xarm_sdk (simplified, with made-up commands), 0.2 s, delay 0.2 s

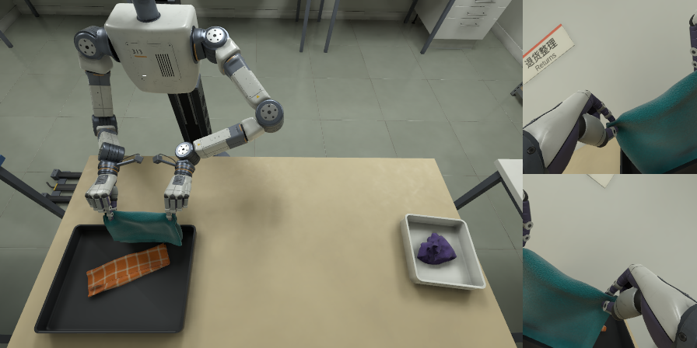R 645 -100 172, 71 11 -69, 70 0 72, 0, tips 14 35 125, 17 54 126, 7 45 62, -10 43 56, -22 42 51. L 643 99 170, 71 -10 -70, -70 0 -71, 0, tips 15 -36 124, 17 -57 125, 6 -45 62, -10 -43 56, -22 -42 51. Base. Camera 1000 383 992, -54 1 -84, 0 100 2
right.set_servo_cartesian([644.6, -99.7, 171.5, 134.0, -4.2, 94.6])
right.set_gripper_position(0)
right.move_thumb(14.2, 34.7, 124.9)
right.move_index(16.9, 54.2, 126.4)
right.move_middle(6.5, 45.3, 62.5)
right.move_ring(-9.7, 42.8, 55.8)
right.move_little(-21.8, 41.8, 50.9)
left.set_servo_cartesian([642.5, 98.9, 169.9, -134.2, -4.1, -94.0])
left.set_gripper_position(0)
left.move_thumb(14.7, -36.3, 123.7)
left.move_index(17.2, -56.9, 125.0)
left.move_middle(6.4, -44.8, 62.5)
left.move_ring(-10.0, -43.3, 55.8)
left.move_little(-21.9, -41.6, 51.0)
base.move(0.0, 0.0, 0.0)

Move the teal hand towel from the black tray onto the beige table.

right.set_servo_cartesian([582.3, -100.3, 162.3, 135.2, -4.2, 94.5])
right.move_thumb(16.6, 55.1, 118.0)
right.move_index(19.8, 33.3, 117.8)
right.move_middle(6.5, 45.0, 63.1)
right.move_ring(-10.2, 42.4, 55.9)
right.move_little(-21.2, 41.0, 51.6)
left.set_servo_cartesian([581.1, 98.5, 161.4, -135.2, -4.4, -93.9])
left.move_thumb(16.5, -52.3, 118.0)
left.move_index(19.1, -41.5, 118.7)
left.move_middle(6.3, -44.6, 63.2)
left.move_ring(-10.2, -43.6, 55.6)
left.move_little(-21.3, -40.7, 51.6)
